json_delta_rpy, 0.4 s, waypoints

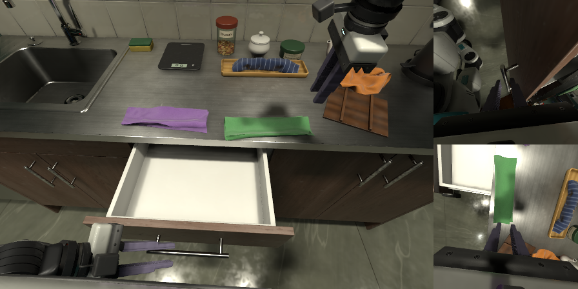R 550 -224 1046, 18 0 -98, 98 1 18, 26. L 217 124 825, 21 -73 -65, 95 -1 31, 26. Base. Head 3 52. Camera 145 4 1344, 61 3 -79, 5 -100 0

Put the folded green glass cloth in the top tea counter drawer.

{"right": {"position": {"x": 1.5, "y": 1.1, "z": -8.6}, "rotation": {"roll": 0.0, "pitch": 0.9, "yaw": 0.0}}, "left": {"position": {"x": 7.2, "y": 24.4, "z": 65.7}, "rotation": {"roll": -7.0, "pitch": 10.1, "yaw": -1.5}}, "head": {"pan": -0.1, "tilt": -0.1}}
